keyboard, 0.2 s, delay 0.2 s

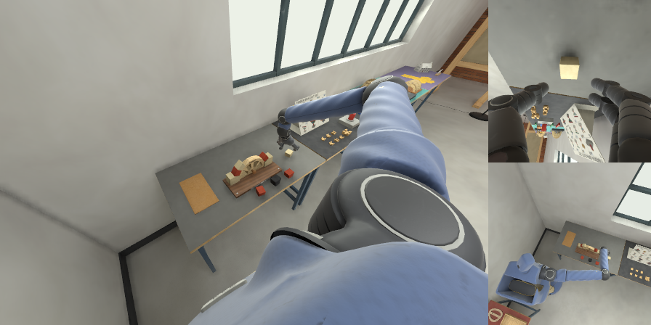R 329 781 928, 36 83 43, -76 -1 65, 75, tips 0 -49 176, 15 48 178, -15 48 178. Base. Head -40 45. Camera 875, 0 72 70, 100 0 0

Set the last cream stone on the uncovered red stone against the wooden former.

> f3
